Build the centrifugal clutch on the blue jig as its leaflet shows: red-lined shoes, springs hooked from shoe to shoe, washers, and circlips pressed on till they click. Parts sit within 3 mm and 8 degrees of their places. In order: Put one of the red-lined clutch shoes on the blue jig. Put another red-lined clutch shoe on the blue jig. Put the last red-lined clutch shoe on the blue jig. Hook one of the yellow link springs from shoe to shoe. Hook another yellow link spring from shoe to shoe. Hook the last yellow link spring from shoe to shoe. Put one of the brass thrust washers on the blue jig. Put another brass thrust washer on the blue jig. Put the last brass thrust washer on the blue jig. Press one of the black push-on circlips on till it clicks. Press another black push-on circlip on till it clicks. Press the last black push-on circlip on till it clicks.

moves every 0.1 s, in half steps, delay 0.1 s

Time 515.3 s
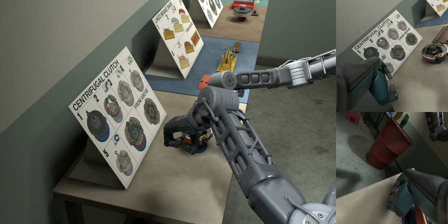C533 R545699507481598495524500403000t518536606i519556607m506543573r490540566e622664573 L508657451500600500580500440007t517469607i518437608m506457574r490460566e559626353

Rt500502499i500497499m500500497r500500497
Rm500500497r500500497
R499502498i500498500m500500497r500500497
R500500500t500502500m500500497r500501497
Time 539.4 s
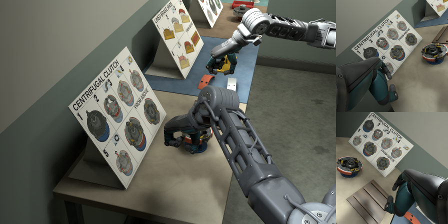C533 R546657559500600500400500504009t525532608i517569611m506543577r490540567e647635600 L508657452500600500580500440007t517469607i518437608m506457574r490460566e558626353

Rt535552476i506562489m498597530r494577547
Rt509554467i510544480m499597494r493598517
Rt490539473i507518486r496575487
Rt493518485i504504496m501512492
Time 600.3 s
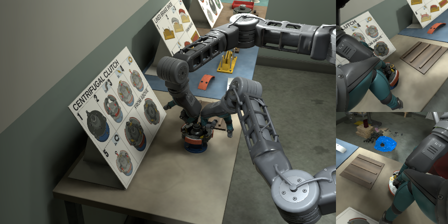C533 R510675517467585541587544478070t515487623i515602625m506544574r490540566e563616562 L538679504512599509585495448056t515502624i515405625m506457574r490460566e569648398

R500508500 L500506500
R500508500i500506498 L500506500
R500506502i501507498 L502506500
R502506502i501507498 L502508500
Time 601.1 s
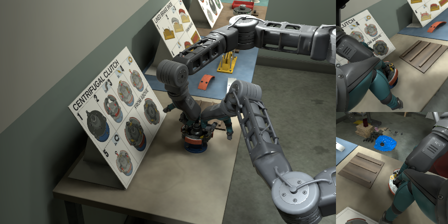C533 R509677517467585542587544478072t515488623i515605624m506544574r490540566e563617562 L538681504511599509585495448056t515502624i515405625m506457574r490460566e569650398

hold
Ri501505498
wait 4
L502500502
Ri502504498
Ri502503499
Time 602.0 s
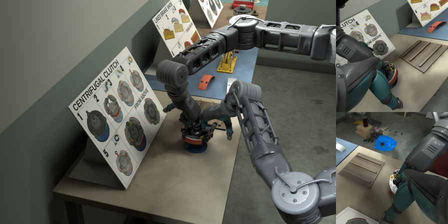C533 R509677517467585542587545478072t515488623i515605623m506544574r490540566e563617562 L538681504511599509585495448056t515502624i515405625m506457574r490460566e570650398

Ri502502500
Ri502500500
Ri501498501 L502500500
Ri501497501
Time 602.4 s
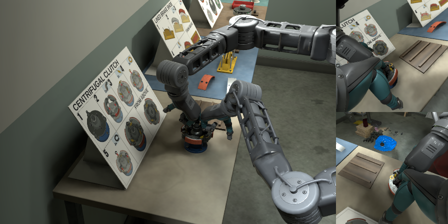C533 R509677517467585542587545478071t515488623i516603624m506544574r490540566e563617562 L538681505511599509585495448056t515502624i515405625m506457574r490460566e570650398

Ri501497501
Ri501496501
Ri501496501
Ri501495501
R500500502i500495501
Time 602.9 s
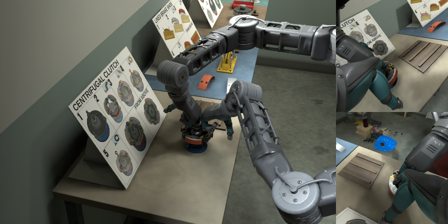C533 R510677517467585542587544478069t515488623i516600625m506544574r490540566e563617562 L538681504511599509585495448056t515502624i515404625m506457574r490460566e570650398

Ri500495501
Ri500495501
Li500501501
Ri501495501
Ri501495502
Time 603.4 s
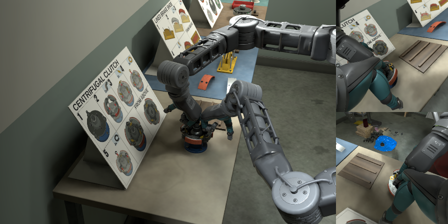C533 R510677517467585542587544478068t515488623i516596625m506544574r490540566e563617562 L538681504511599509585495448056t515502624i515404625m506457574r490460566e570650398

hold
Li500502500
Li499502500
Ri500497500
Ri500498500
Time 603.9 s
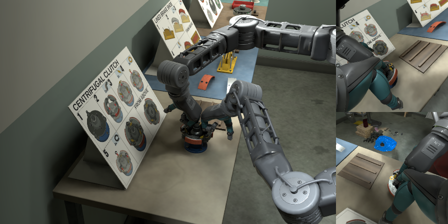C533 R510677517467585542587544478067t515488623i516596627m506544574r490540566e563617562 L538681504511599509585495448056t515502624i515404626m506457574r490460566e570650398

hold
Ri501499500
Li501502500
hold
hold
hold
Ri501497501
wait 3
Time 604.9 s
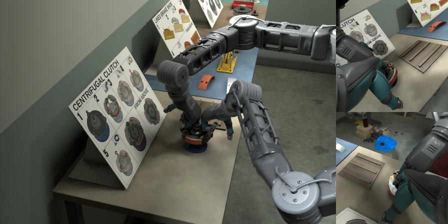C533 R510677517467585542587544478068t515487623i516597626m506544574r490540566e563617562 L538681504511599509585495448056t515502624i515405625m506457574r490460566e570650398

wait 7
Li501501500
hold
Ri501498500
Li500501501
Ri500498500
Ri500498501
hold
Ri501497501
hold
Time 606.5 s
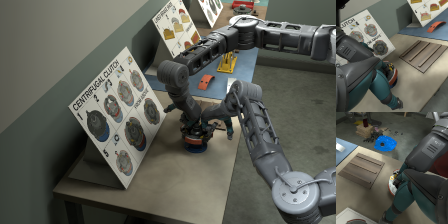C533 R510677517467585542587544478068t515487623i515597626m506544574r490540566e563617562 L538681505511599509585495448056t515502624i515405626m506457574r490460566e570650398

hold
Li500502500
Ri501498500
hold
hold
hold
hold
Ri501497501
hold
Ri501496501 Li500501500
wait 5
Ri501496501
hold
hold
Li501502500
hold
hold
hold
Ri500496501
hold
hold
Li500502501
Ri501497500
hold
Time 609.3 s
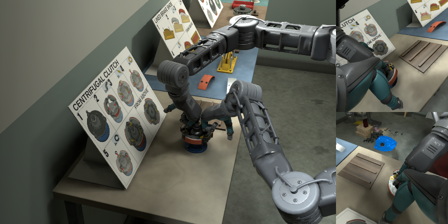C533 R510677517467585542587544478067t515487623i515596626m506544574r490540566e563617562 L538681504511599509585495448056t515502624i515405625m506457574r490460566e570650398

Ri501498500
hold
R498500502i501497501 L500502500
R496500502 L500502500502500502500
Ri501496501 L502504500502500504500
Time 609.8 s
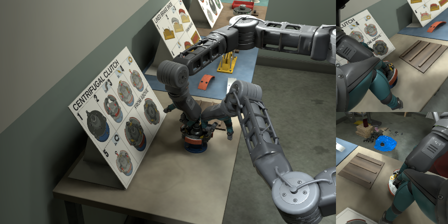C533 R510677517467585542587544478068t515487623i515597626m506544574r490540566e563617562 L538681504511599509585495448056t515502624i515405626m506457574r490460566e570650398

R496500502i501495501 L502504500i500501500
R496496502i501494501 L502504500502500502500
R496492502 L500504500502500502500
R496486500i501493502 L500504500502500504500
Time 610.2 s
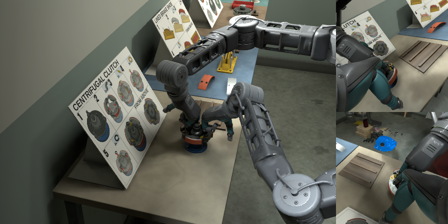C533 R509677517467585542587544478068t515487623i516598625m506544574r490540566e563617562 L538682504509599511585498448056t515502624i515404625m506457574r490460566e570650397

R498480500 L500504502502500504500
R498476502
R496474506 Li500502500
R494472510i500496500 L500500500
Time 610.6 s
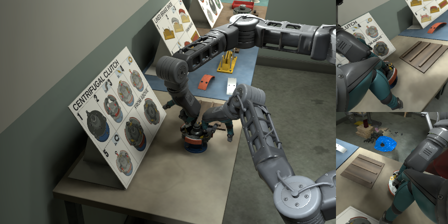C533 R509673517467585542587545478066t515487623i516593627m506544574r490540566e563616562 L538682505507599512585500448056t515502624i515405625m506457574r490460566e570651397

R496472514i499509498
R498480510i499513497
Ri499512497
R500498500 Li501502501
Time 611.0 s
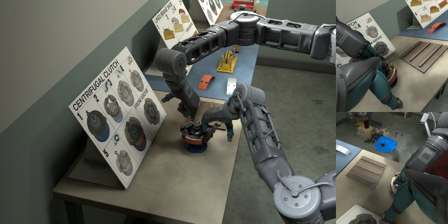C533 R508669519467585542587545478070t515487623i516602625m506544574r490540566e563614563 L538682505507599512585500448056t515502624i514405625m506457574r490460566e570651397

hold
R500500500
hold
hold
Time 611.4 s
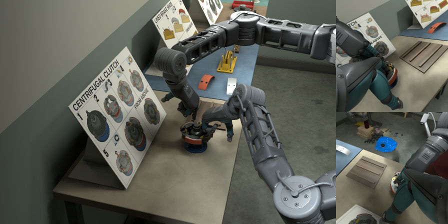C533 R508668519467585542587545478072t515487623i515605624m506544574r490540566e563614563 L538682504507599512585500448056t515502624i515405626m506457574r490460566e570651397

R494502496
R488502492e492492488 L500502502
R486504490 L498502502
R486502492
R486506492 L498502500i501500499
